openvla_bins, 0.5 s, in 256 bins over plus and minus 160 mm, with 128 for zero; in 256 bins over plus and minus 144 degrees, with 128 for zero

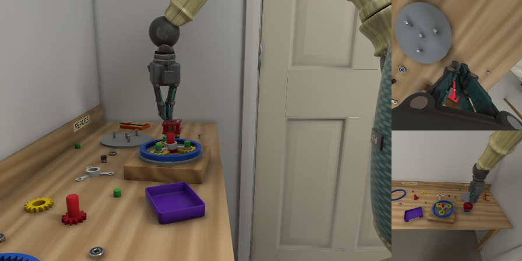R -91 -55 1008, -2 95 30, 95 -8 31, 6. Camera 295, 0 -97 -25

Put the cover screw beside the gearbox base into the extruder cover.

128 128 128 128 128 128 42
